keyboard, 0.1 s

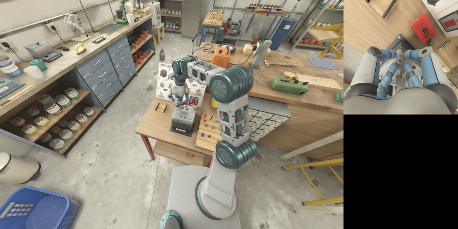R 47 569 536, 0 100 0, 94 0 -33, 32, tips 0 -25 157, 25 0 158, 0 25 157, -26 0 157. Base. Camera 749, 0 80 60, 100 0 0

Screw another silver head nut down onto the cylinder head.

> r1 s1 q12
